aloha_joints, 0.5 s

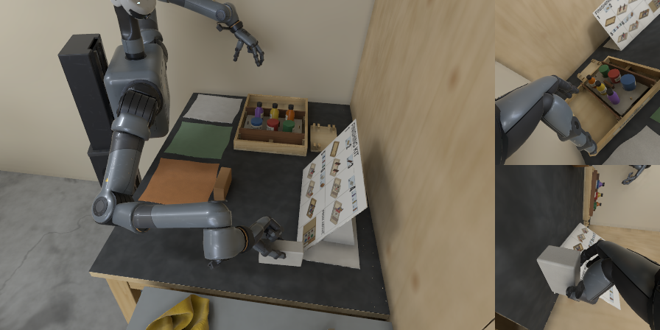R joints -24 44 46 105 101 -71 -118, 428 -582 940, 78 -21 -59, 28 96 2, 22, tips 17 19 123, 26 70 125, 6 45 63, -14 43 56. L joints 23 132 -18 127 135 -37 -11, 479 320 1096, 0 -1 -100, -86 50 0, 96, tips 17 13 122, 29 -105 124, 6 -107 124, -13 -40 67. Torso joints 641. Base. Camera 242 -1100 1679, 13 76 -64, 99 -16 1
[0.394, 2.298, -0.314, 2.222, 2.357, -0.653, -0.188, 1.00, 0.017, 0.013, 0.122, 0.029, -0.105, 0.124, 0.006, -0.107, 0.124, -0.013, -0.040, 0.067, -0.415, 0.768, 0.796, 1.830, 1.764, -1.239, -2.057, 0.23, 0.017, 0.019, 0.123, 0.026, 0.070, 0.125, 0.006, 0.045, 0.063, -0.014, 0.043, 0.056, 0.641, 0.000, 0.000, 0.000]

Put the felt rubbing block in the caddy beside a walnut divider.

[0.396, 2.299, -0.316, 2.222, 2.359, -0.653, -0.190, 1.00, 0.017, 0.013, 0.122, 0.029, -0.106, 0.124, 0.006, -0.107, 0.124, -0.013, -0.040, 0.067, -0.486, 0.712, 0.711, 2.094, 1.653, -1.108, -1.882, 0.07, 0.019, 0.035, 0.121, 0.025, 0.055, 0.121, 0.006, 0.044, 0.064, -0.013, 0.043, 0.056, 0.641, 0.000, 0.000, 0.001]
